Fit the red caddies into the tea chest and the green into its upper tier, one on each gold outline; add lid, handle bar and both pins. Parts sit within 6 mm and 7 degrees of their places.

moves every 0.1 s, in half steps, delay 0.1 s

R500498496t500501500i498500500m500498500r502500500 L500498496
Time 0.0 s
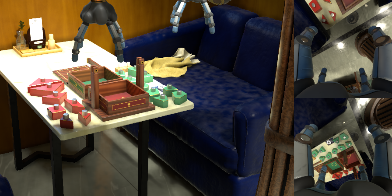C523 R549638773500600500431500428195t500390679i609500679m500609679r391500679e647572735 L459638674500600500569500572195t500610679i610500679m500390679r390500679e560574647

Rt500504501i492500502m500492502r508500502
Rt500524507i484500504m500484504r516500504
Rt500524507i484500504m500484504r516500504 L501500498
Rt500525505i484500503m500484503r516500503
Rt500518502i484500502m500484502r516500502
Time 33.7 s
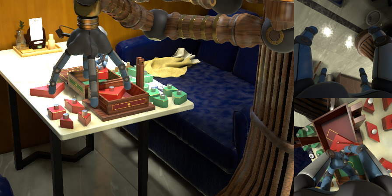C523 R453683763527595482420532550000t500513657i518500678m500475613r481500678e529609821 L461638587500600500479500598195t500610679i610500679m500390679r390500679e511611666

R618498447498468495500e533504514
R610500441497470496500
R588516448499476497500
R561530459499484497500
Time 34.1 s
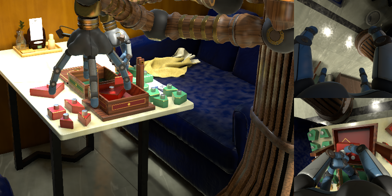C523 R479684752531595489410532530000t500513657i518500678m500475613r481500678e539609825 L461638586500600500479500598195t500610679i610500679m500390679r390500679e511611666

R532532476499492497500
R513524491499496497500
R506512496
hold
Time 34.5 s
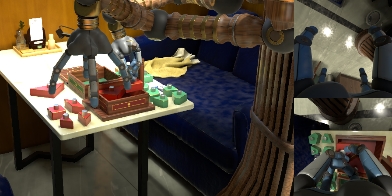C523 R488691747533594492408534522000t500514657i518500678m500475613r481500678e539614825 L461638587500600500479500598195t500610679i610500679m500390679r390500679e511611666

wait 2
R501498498
hold
R501500498
R501500498
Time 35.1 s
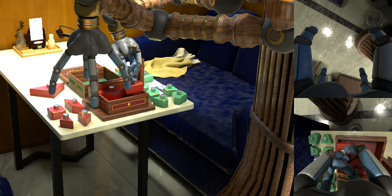C523 R488691747533594492409534522000t500513657i518500678m500475613r481500678e539614825 L461638587500600500479500598195t500610679i610500679m500390679r390500679e511611666

hold
hold
R501502498
R501508498
R501520498
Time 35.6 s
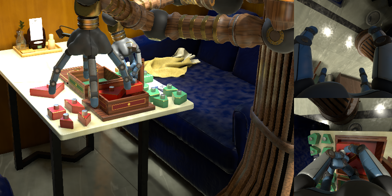C523 R487692747533594492409534522000t500513657i518500678m500475613r481500678e539615825 L461638587500600500479500598195t500610679i610500679m500390679r390500679e511611666

R503534499
R503544499e496522494
R503546499e498522495
R503540499e498522495
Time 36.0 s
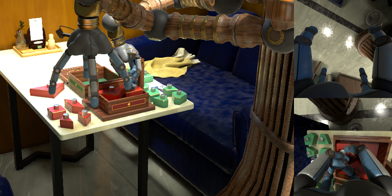C523 R487701747533594492409534522000t500513657i518500678m500475613r481500678e539620824 L461638587500600500479500598195t500610679i610500679m500390679r390500679e511611666

R501534498e498522495
R501524498e499514497
R503512499
R503504499
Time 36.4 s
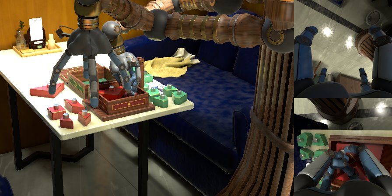C523 R487708747533594491409534522000t500513657i518500678m500475613r481500678e539623823 L461638587500600500479500598195t500610679i610500679m500390679r390500679e511611666

hold
hold
Rt500501499i506500500r494500500
hold
Rt500501500i507500500r493500500
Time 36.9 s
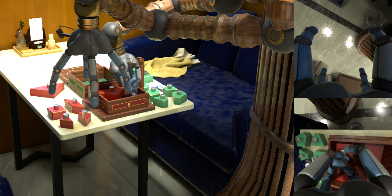C523 R487708747533594492409534522000t500513657i519500678m500475613r480500678e539623823 L461638587500600500479500598195t500610679i610500679m500390679r390500679e511611666

Ri507500500
Rt500501501i503500501r499500501
Rt500500501i500500501
Rt500500501
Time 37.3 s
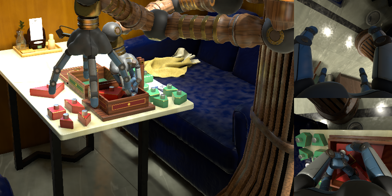C523 R487708747533594492409534522000t500513659i527500678m500475613r474500679e539623823 L461638587500600500479500598195t500610679i610500679m500390679r390500679e511611666

Rr501500500
Rt500503496
hold
Rt500503496
Rt500502497
Rt500502498
R503492499
R501486498
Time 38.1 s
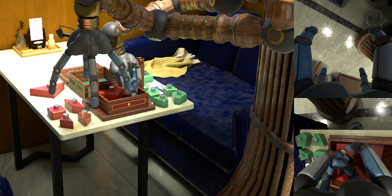C523 R487708747533594492409534522000t500513656i525500679m500475613r475500679e539623823 L461638587500600500479500598195t500610679i610500679m500390679r390500679e511611666

R496482500
R487482503t500501500
R473488505
R465496507t500500501
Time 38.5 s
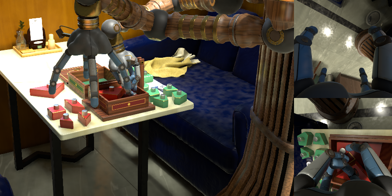C523 R486705747533594492408534522000t500513657i525500679m500475613r475500679e538622823 L461638587500600500479500598195t500610679i610500679m500390679r390500679e511611666

R470500507t500500501
R480502504t500500501
R493514501t500500501
R500530500t500501500
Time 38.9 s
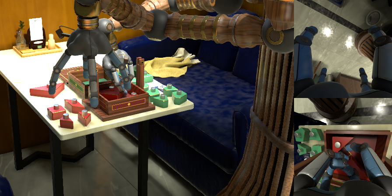C523 R479705749533594491409534522000t500512659i525500679m500475613r475500679e534622821 L461638587500600500479500598195t500610679i610500679m500390679r390500679e511611666

R503536499t500503496
R505534498e496516494
R511518496e501508498
R516504495t500502497e504506500
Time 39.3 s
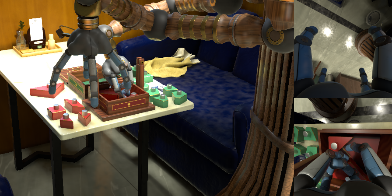C523 R479713749533594492409534522000t500512658i525500679m500475613r475500679e534626820 L461638587500600500479500598195t500610679i610500679m500390679r390500679e511611666

R519498494t500502498e509502504
R518498495e507500504
R515498496
R510498498
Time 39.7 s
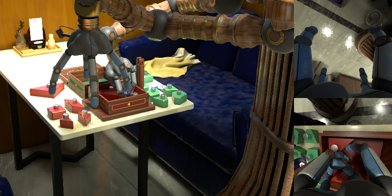C523 R482714748533594492408534522000t500513656i525500678m500475613r475500679e536626821 L461638587500600500479500598195t500610679i610500679m500390679r390500679e511611666

R505498498t500501500
R503496499
R496490498t500500501
R491480500t500500501
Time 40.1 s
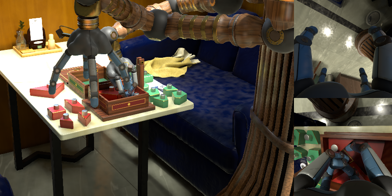C523 R483713748533594492408534522000t500513657i525500678m500475613r475500679e537626822 L461638587500600500479500598195t500610679i610500679m500390679r390500679e511611666

R493466501t500500501
R495456502t500500501
R497456501t500501500
R501464498t500503496
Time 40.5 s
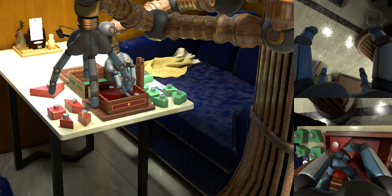C523 R481707748533594492408534522000t500511660i525500678m500475613r475500679e536622822 L461638587500600500479500598195t500610679i610500679m500390679r390500679e511611666

R501480498
hold
hold
Rt500502498
